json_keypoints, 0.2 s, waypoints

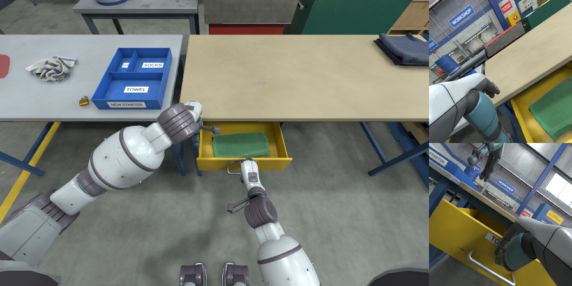R 503 -133 706, 55 0 -84, 84 0 55, 0, tips 21 49 153, 30 64 154, 6 58 152. L 601 73 884, 14 0 -99, -99 0 -14, 119, tips 21 13 152, 30 -130 154, 6 -130 155. Base. Head 0 58. Camera 178 0 1439, 53 0 -85, 0 -100 0
{"right": {"points": [437.7, -132.7, 806.1, 494.8, -133.1, 700.0, 511.6, -133.1, 711.0], "thumb": [21.1, 48.6, 153.3], "index": [30.0, 64.1, 154.3], "middle": [6.2, 57.7, 151.9]}, "left": {"points": [585.1, 72.7, 1002.9, 532.6, 72.8, 874.5, 670.3, 73.4, 893.5], "thumb": [21.3, 13.4, 151.9], "index": [29.8, -129.6, 153.6], "middle": [5.6, -130.0, 154.6]}, "base": [0.0, 0.0, 0.000], "head": [0.001, 1.013]}

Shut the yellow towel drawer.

{"right": {"points": [473.8, -132.8, 809.8, 524.5, -133.1, 700.6, 541.9, -133.0, 710.5], "thumb": [21.7, 52.0, 152.5], "index": [29.7, 62.6, 154.5], "middle": [6.0, 63.3, 154.1]}, "left": {"points": [587.7, 74.1, 1002.3, 533.8, 73.3, 874.5, 671.7, 74.1, 892.0], "thumb": [21.4, 13.1, 152.3], "index": [29.6, -128.7, 154.0], "middle": [5.7, -129.7, 154.5]}, "base": [0.5, -0.1, 0.000], "head": [0.003, 1.014]}
